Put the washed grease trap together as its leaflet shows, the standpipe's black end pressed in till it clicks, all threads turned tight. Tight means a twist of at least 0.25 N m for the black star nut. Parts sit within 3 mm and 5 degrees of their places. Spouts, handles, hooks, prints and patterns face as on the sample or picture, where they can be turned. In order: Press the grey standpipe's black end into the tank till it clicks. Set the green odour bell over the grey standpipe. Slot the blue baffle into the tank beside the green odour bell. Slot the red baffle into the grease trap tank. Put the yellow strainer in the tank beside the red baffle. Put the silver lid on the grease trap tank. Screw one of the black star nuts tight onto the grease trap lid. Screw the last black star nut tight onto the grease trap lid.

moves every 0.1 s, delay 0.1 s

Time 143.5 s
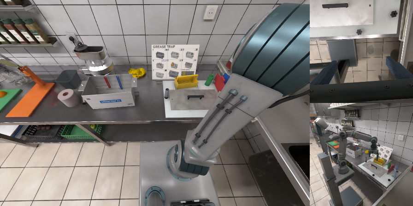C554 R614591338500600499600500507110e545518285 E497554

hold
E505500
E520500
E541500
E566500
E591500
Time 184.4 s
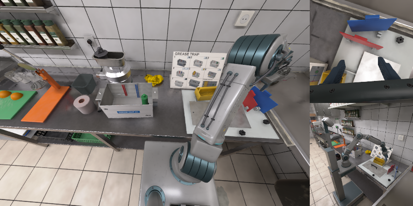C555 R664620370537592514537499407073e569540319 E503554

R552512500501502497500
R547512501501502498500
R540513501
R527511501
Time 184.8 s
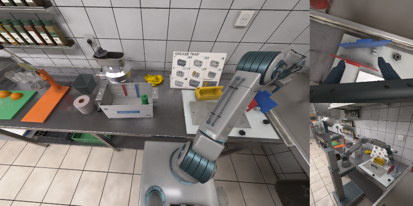C555 R686625370540591513533499406073e586553323 E503554

R515509500
R506504500
hold
hold
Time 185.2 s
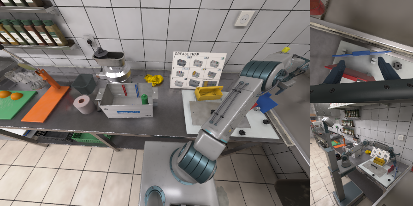C555 R694629371540591514533500406073e593560323 E503554

hold
hold
R501504501
R504509501500501499500
R508517503
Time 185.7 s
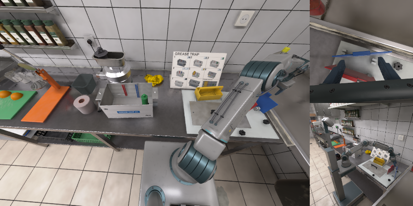C555 R694630371540590514533500406073e593560324 E503554

R511523504
R511524503
R509521503
R506515503
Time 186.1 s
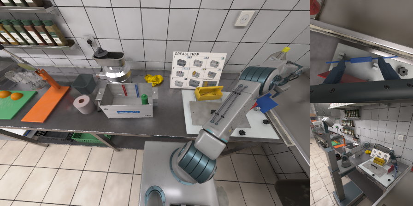C555 R699640372541590513532499405073e597567325 E503554

R505510502
R503505500
hold
hold
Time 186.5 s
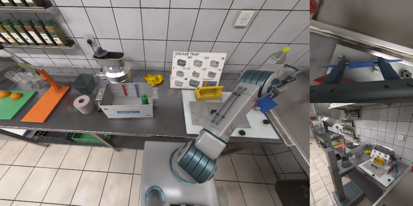C555 R700644373541590513532499405073e600571326 E503554

R500499500500500500460
R500500500500500500460
R500500500500500500460
R500500500500500500490
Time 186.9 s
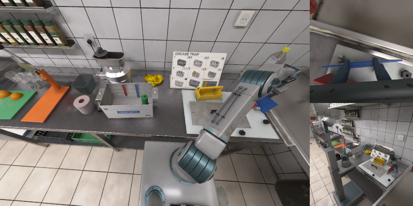C555 R700643373541590513532499405049e600571325 E503554

R500500500500500500490
R500498500500500500490
R500495500
R500493500
R500493500
hold
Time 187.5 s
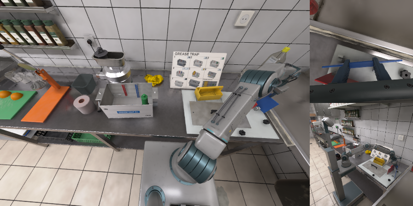C555 R700642373541590513532499405049e600571325 E503554

R499497500
hold
hold
R500493500
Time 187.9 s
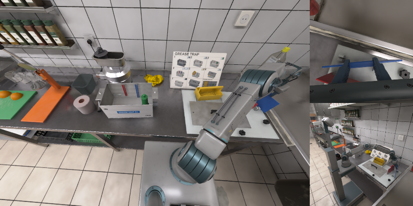C555 R700641373541590513532499405049e599570325 E503554

R500485500
R500471499
R499460500
R495451500
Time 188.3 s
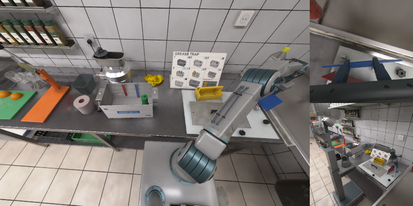C555 R700632373541590513532499405049e599569324 E503554

R490446500
R484445499e485479497
R478447499
R472451500500501499500
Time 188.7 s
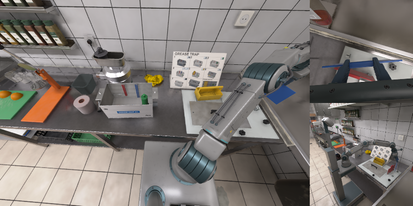C555 R695610373541590513532499405049e595561322 E503554

R467454499
R461458499
R456463499
R453468498
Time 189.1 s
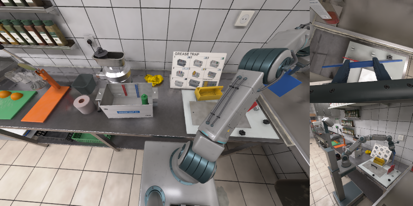C555 R680591373542590513531499405049e582548320 E503554

R451472498
R449476498500501501500
R447480499
R446483499
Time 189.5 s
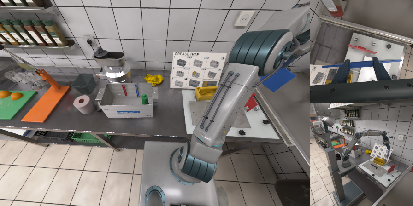C555 R659579372542590513531499405049e565535314 E503554

R445485499
R444487498
R444490498500501500500
R444492499
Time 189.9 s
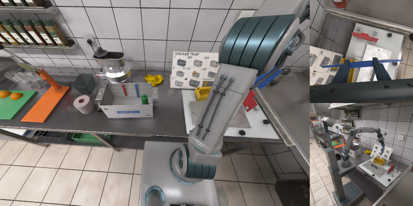C555 R635573371542590513530499405049e549525303 E503554

R444494499
R444495499
R443497498
R443499499
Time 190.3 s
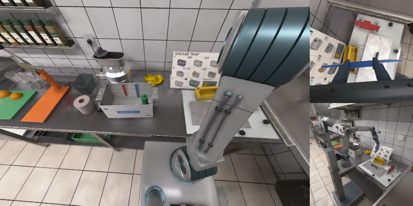C555 R611571370542590512530499405049e541520289 E503554

R443500499
R443501499500501500500
R443502498
R444502498
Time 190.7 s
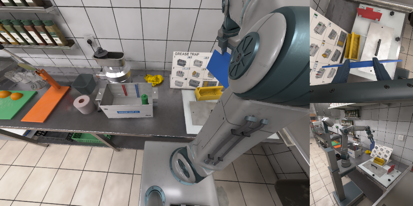C555 R586571369543589512529499404049e540517277 E503554

R444503499
R444505499
R443506499
R444506498500501501500
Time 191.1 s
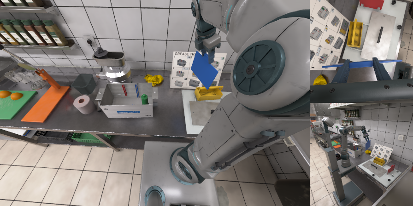C555 R562573369543589512529499404049e539517273 E503554

R444507498
R444508498
R444509499
R444509499
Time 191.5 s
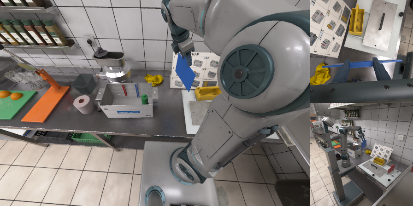C555 R537576368543590512528499404049e535517275 E503554

R444510498e477504512
R444511498500501500500
R444511499
R446512499
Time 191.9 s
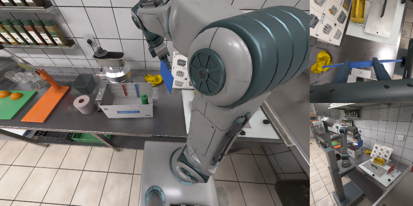C555 R513581367543590511527499404049e526518279 E503554

R446513499
R446514498
R446516498
R447517499
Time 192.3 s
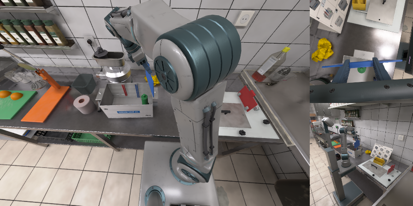C555 R489587366543590511527499404049e514522285 E503554

R449517499
R458517499500501500500
R469516499
R483514499
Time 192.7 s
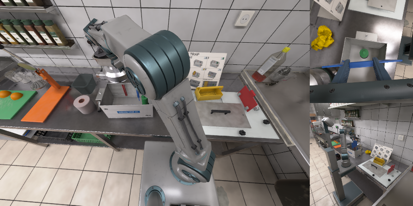C555 R470595365543589511526499403049e501529291 E503554

R494510499
R500505499
R501501500
hold
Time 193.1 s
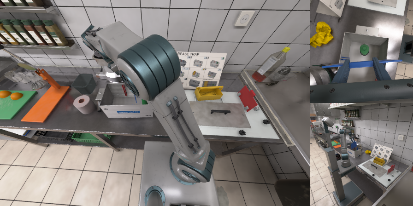C555 R466598365543590511526499403049e498531292 E503554

hold
hold
R501504500
R501509500500499501500
R500511500499500501500
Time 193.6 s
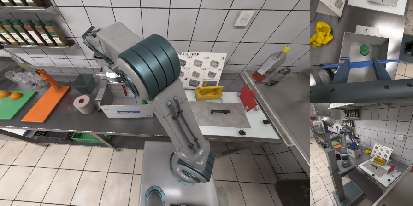C555 R467600365543590511526499403049e498531292 E503554

R500509500500502500500
R500506500500505500500
R500502499500507500500
R501500499500510500500
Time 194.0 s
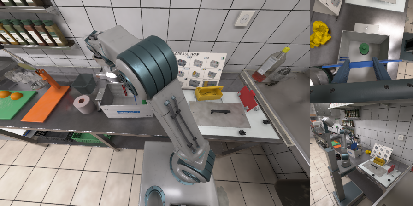C555 R467603365543590509522499402049e497532293 E503554

R500500500500512500500
R500500500500511500500
R500501500500508500500
R500505499500505500500
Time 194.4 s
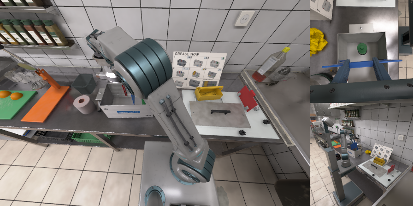C555 R467604365544590502506499400049e495534295 E503554

R500509500
R500511500
R500510500
R500506499
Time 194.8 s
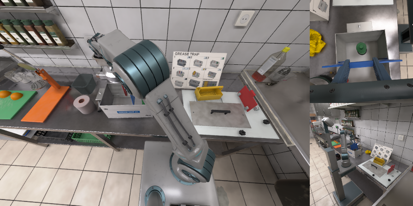C555 R467608365544590500503499400049e493535296 E503554

hold
hold
R500499500
R500500500
R500504500
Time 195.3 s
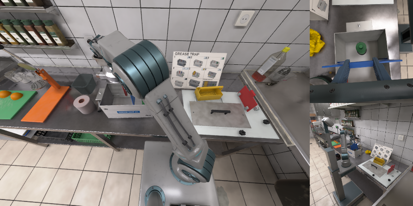C555 R467609365544590500503499400049e493535296 E503554

R500510500
R500521500
R500531500
R500537500
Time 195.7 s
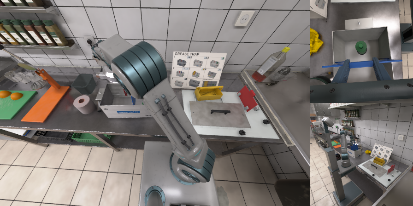C555 R467616365544590500503499400049e492536297 E503554

R500540500
R499540500
R499537500
R500529500
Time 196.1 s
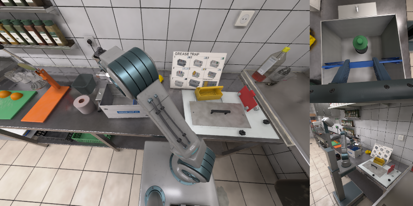C555 R467633365544590500503499400049e488540300 E503554

R500521500
R500513500
R500509500
R500504500
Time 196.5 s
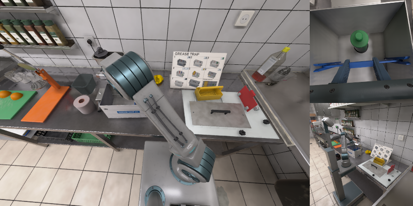C555 R467641365544590500503499400049e485544302 E503554

R500501499500500500514
hold
hold
hold
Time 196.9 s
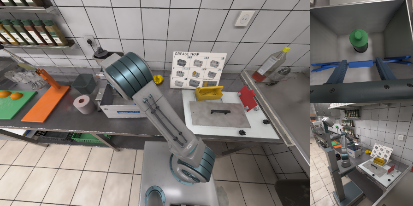C555 R467642365544590500503499400063e484544302 E503554

hold
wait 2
R500493501
R501485501
R503474500500499500500
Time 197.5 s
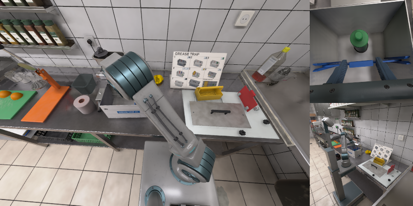C555 R467640365544590500503499400063e485544302 E503554

R508465500500498501500
R522461501500496501500
R536464502500494501500
R546471502500491502500
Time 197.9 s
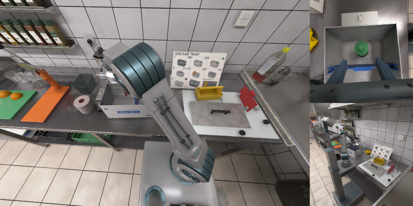C555 R473626365543590503507499400063e492537298 E503554

R551478503499489502500
R554484503499489502500
R555488504499489502500
R555491503500489502500
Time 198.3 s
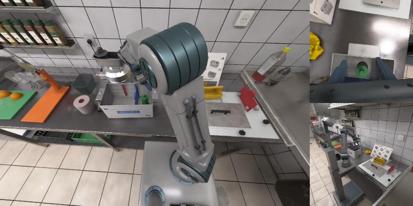C555 R495617367539592508523499403063e508526292 E503554

R556493503500488502500
R556495503499488501500
R556496503499489501500
R555498503499489502500
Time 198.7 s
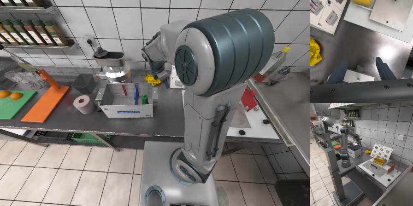C555 R519614368534593514540499408063e522520286 E503554

R556498503499489502496
R556499503499489502500
R555501503499488502497
R556502502498488502500
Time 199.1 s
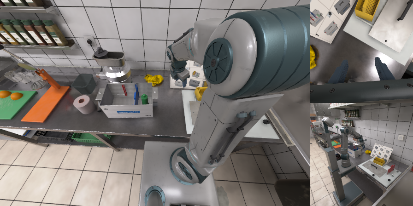C555 R543614370528594517555499416056e532518281 E503554

R556502502498488501496
R556502503499488501500
R555503503499489501497
R556504503498489501500
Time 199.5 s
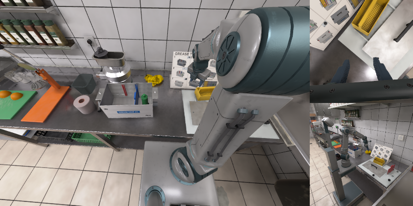C555 R567615371522596520568499427049e537518282 E503554

R556505503498488501497
R556505502498488502500
R555505502498488501500
R555505502498488501500
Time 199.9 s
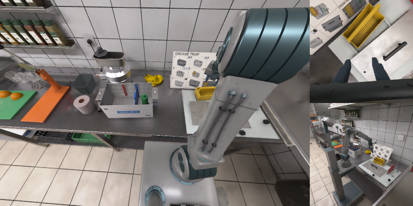C555 R592617372516597520580499440046e542520291 E503554

R555506502498488501500
R556507502498488501500
R555508502498488501497
R555508502498488500500
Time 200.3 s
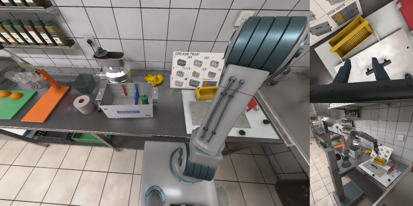C555 R615620373510598519589500455045e552525302 E503554

R555508502499488500500e535521524
R555508502498488501500
R555509502498488501500
R556510502498489500500
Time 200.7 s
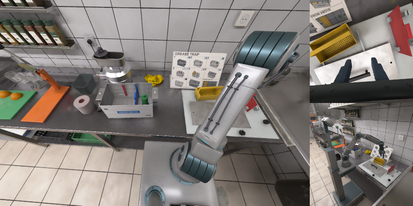C555 R639623374505598518596500471043e567535312 E503554

R556511501498489500500
R555512502498489500500
R554513502499490500500
R549513502499493499500
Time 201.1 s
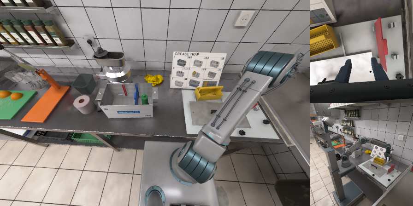C555 R663629375501599515599500488043e587550318 E503554

R542513501500495499500
R529512502500497499500
R517510501
R506505501
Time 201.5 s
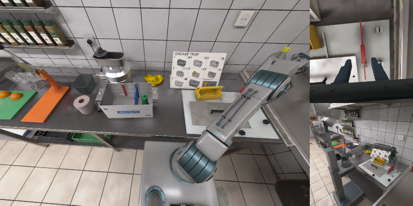C555 R679635375501599514600500495043e603568320 E503554

hold
hold
hold
hold
R500504501
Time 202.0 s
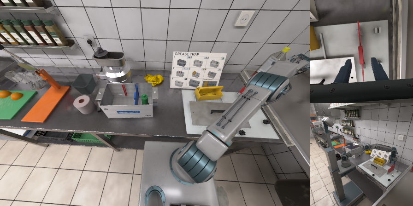C555 R680635375501599514600500494043e605571320 E503554

R500509502
R500518503500500501500
R500524503
R501526503
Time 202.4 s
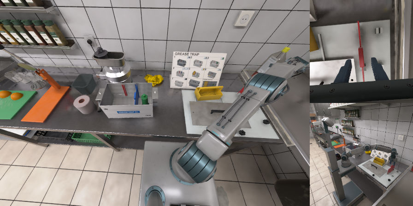C555 R680641376500599514600500494043e605572320 E503554

R500522503
R500517503
R500511502
R500505501
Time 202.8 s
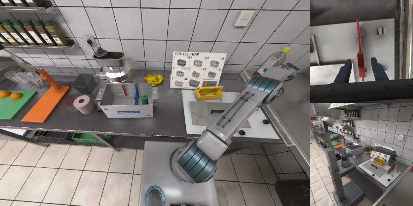C555 R680650378500599514600501494043e606576322 E503554

hold
hold
R500500500500500500460
R500500500500500500460
